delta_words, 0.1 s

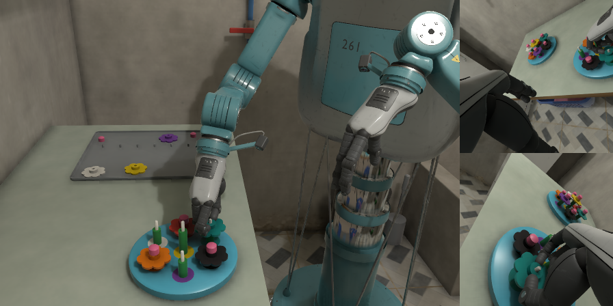R -30 458 601, 0 100 0, -32 0 -95, 9, tips 18 30 106, 18 63 108, 7 45 63. L 214 299 548, 0 100 0, 69 0 72, 96, tips 15 12 123, 21 -106 124, 4 -106 125. Base. Camera 1290, 1 44 90, 100 -2 0

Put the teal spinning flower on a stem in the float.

R right 0 open 4t500497500i500503500m500499500 L right 0 B500500500
